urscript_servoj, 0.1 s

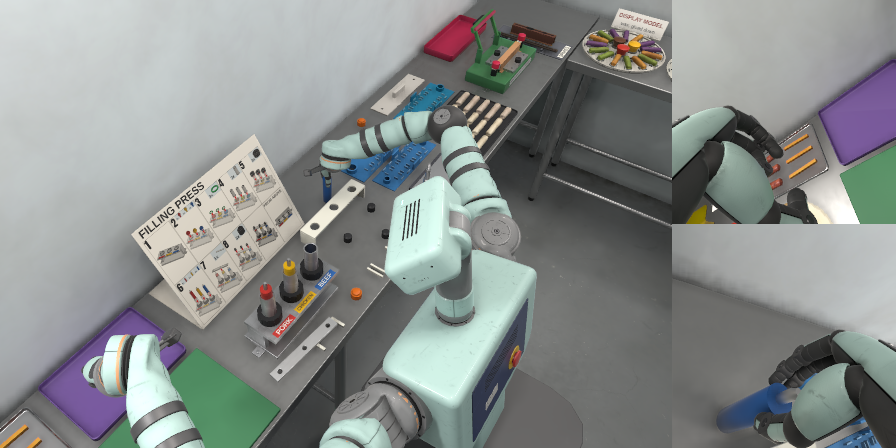R joints 110 69 -114 89 -132 72 -102, 626 -367 87, 0 0 -100, 71 -71 0, 24, tips 13 21 104, 20 57 105, 6 57 105. L joints 52 122 -20 108 127 -83 61, 452 439 334, 0 0 -100, -97 -26 0, 21, tips 14 -16 90, 14 -62 92, 5 -37 63. Torso joints 180. Base. Camera -70 550 1181, 39 -54 -75, -81 -59 0
servoj([1.9164, 1.2071, -1.9940, 1.5566, -2.3026, 1.2605, -1.7721]) # right
rq_move(179) # right
set_thumb([0.013, 0.021, 0.104]) # right
set_index([0.020, 0.057, 0.105]) # right
set_middle([0.006, 0.057, 0.105]) # right
servoj([0.9017, 2.1339, -0.3527, 1.8897, 2.2088, -1.4498, 1.0680]) # left
rq_move(189) # left
set_thumb([0.014, -0.016, 0.090]) # left
set_index([0.014, -0.062, 0.092]) # left
set_middle([0.005, -0.037, 0.063]) # left
set_torso([0.180])
set_base([0.000, 0.000, 0.0000])

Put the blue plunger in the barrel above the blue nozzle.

rq_move(192) # right
set_thumb([0.013, 0.024, 0.104]) # right
set_index([0.019, 0.057, 0.105]) # right
set_middle([0.006, 0.056, 0.105]) # right
rq_move(190) # left
set_thumb([0.014, -0.016, 0.091]) # left
set_base([0.000, 0.000, 0.0002])
